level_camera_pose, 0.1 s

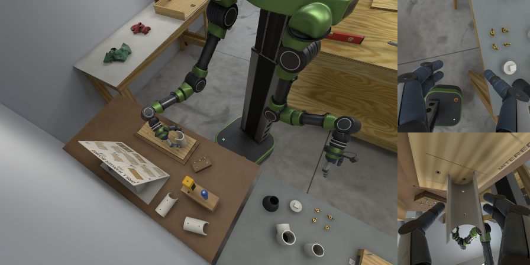R -224 975 540, 68 73 -3, 5 -1 100, 72, tips 0 -45 145, 12 44 147, -12 44 147. L 534 941 315, 19 93 -32, -77 -6 -64, 76, tips 0 47 146, 12 -46 147, -12 -46 147. Base. Camera 1907, -10 86 51, 99 11 0
R444744385568573497505499600072t500500500i500500500m500500500 L634735329519593468423494436076t500500500i500500500m500500500 B500500500

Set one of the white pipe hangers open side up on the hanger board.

R444744385586551495505500600072i500501500
